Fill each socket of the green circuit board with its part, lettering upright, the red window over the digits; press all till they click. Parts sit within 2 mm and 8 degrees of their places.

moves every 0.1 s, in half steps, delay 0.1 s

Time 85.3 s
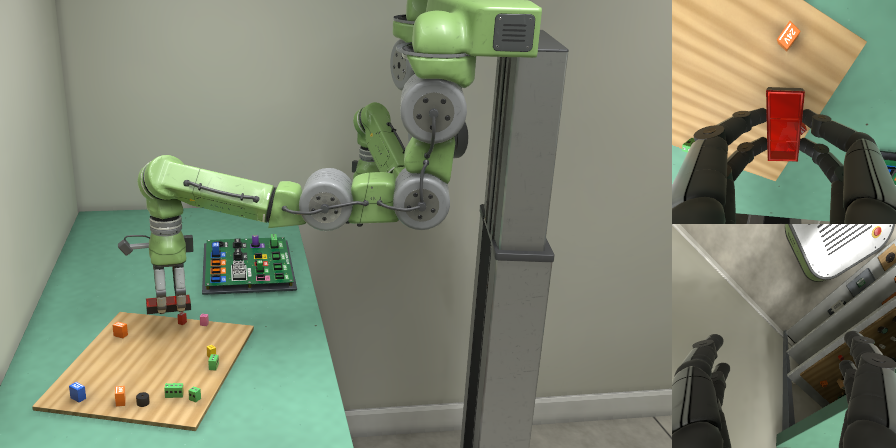C522 R526692755500600500446500416126t518426647i518574647m482574647r482426647e552656688 L424683608499600500468500595032t518524646i518476646m482476646r482524646e501627600

L552500620502420499500
L552500620502420499500
L552498620502422499500
L552500620502422499500
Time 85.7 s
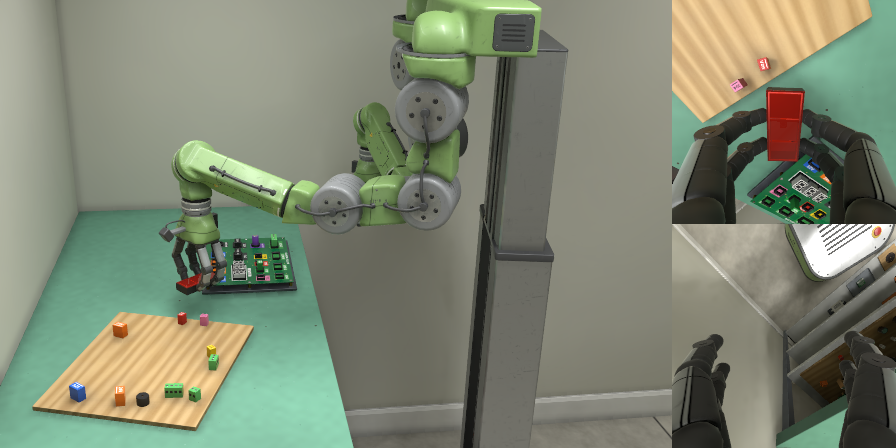C522 R526692755500600500446500416126t518426647i518574647m482574647r482426647e552656688 L435683634500600500421500562032t518524646i518476646m482476646r482524646e507632609

L552500620502420499500
L548504611502424499500
L543512599503434500500
L531522570501452502500
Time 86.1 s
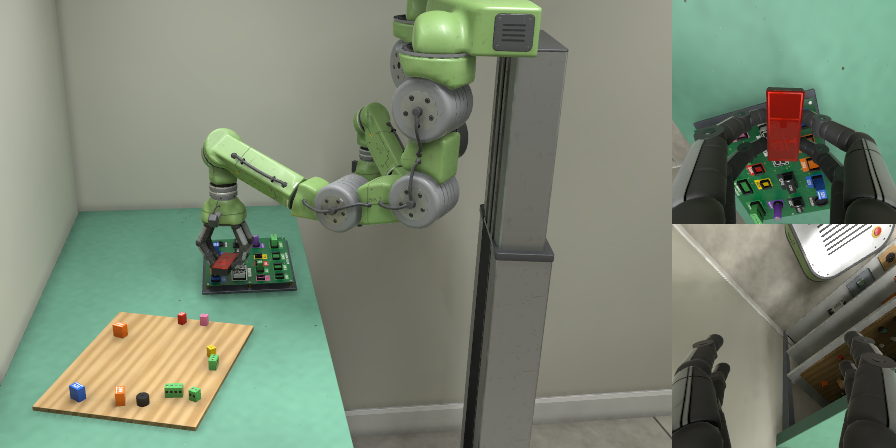C522 R526692756500600500446500416126t518426647i518574647m482574647r482426647e552656688 L445684659500600500401500511032t518524646i518476646m482476646r482524646e509635618

L520526541501470502500
L510518515502486499500
hold
L500498497
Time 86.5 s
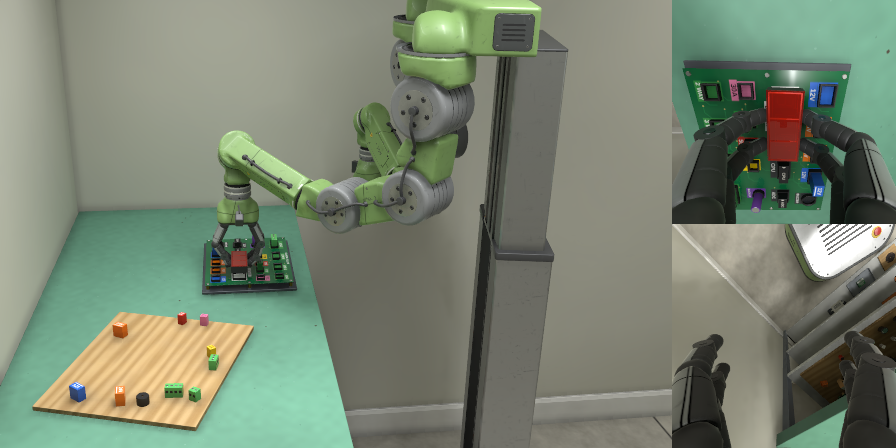C522 R526692756500600500446500416126t518426647i518574647m482574647r482426647e552656688 L449688669500600499401500486032t518524646i518476646m482476646r482524646e510638623

hold
L502500499
L502508499
L502514499501498502500
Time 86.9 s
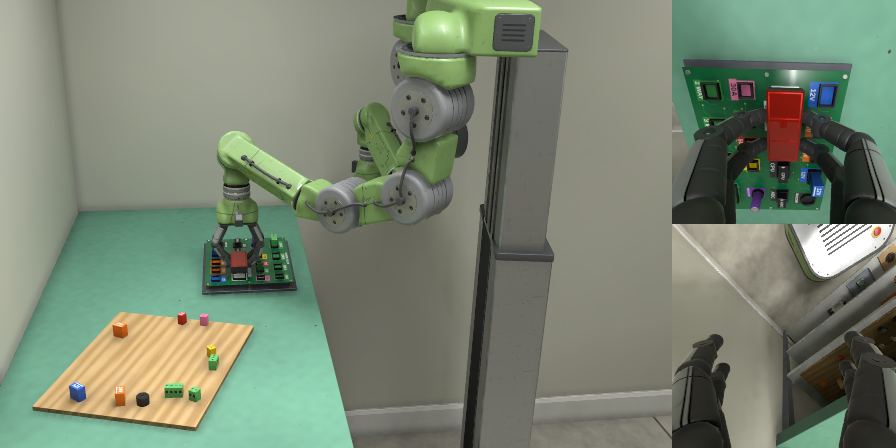C522 R526692756500600500446500416126t518426647i518574647m482574647r482426647e552656688 L449689669500600500401500486032t518524646i518476646m482476646r482524646e509638623

L500514497
L500512497
L500508497
L502506499t500494499i500509498m500509498r500491498
